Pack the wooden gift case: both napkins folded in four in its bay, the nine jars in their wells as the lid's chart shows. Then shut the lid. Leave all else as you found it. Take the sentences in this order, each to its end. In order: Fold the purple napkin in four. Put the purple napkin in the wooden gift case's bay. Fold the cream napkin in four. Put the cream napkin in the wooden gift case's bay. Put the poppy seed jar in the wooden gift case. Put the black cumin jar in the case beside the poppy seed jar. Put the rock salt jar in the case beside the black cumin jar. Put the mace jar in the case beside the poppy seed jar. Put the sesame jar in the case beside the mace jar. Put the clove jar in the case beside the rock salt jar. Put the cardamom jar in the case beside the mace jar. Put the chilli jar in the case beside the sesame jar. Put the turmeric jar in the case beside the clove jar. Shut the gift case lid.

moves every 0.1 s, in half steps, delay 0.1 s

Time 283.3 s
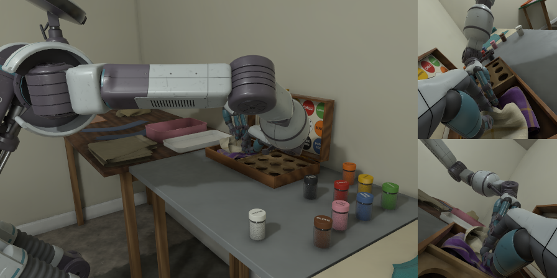C516 R534613596467575558463434565000t522557650i531568653m506568653e522531467 L523604614510598486445517582000t522447651i528429654m506434652e396551663

L499500498
L499498498
hold
hold
hold
L498500501492500496500
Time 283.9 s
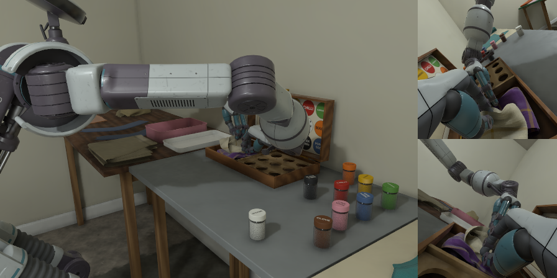C516 R534613596467575558463434565000t522557650i531568653m506568653e522531467 L523603614510598486445517582000t522447651i528429654m506434652e396551663

L498498501484498490500
L498498501479498486500e474536506
L500498500480498485500
L502498499480498485500
L502500496479498486500
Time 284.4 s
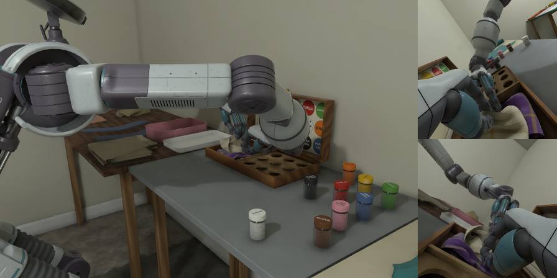C516 R534613596467575558463434565000t522557650i531568653m506568653e522531467 L523603613520594473447534577000t522447651i528429654m506434652e392558664

L502500496479498486500
L502500496481496487500
L502500493486496489500
L502498490487498490500
L507498487488498492500
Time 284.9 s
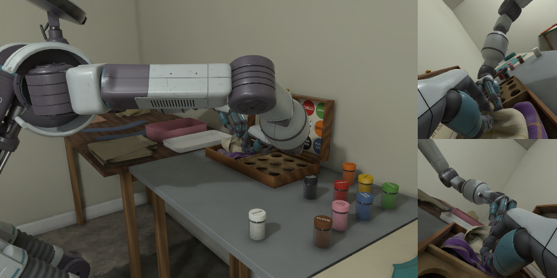C516 R534613596467575558463434565000t522557650i531568653m506568653e522531466 L524602611532585458450553569000t522447651i528429654m506434652e386571662

L509500485489496493500
L509500482489496493500e497520493
L506500485491498492500
L504498489493498495500
hold
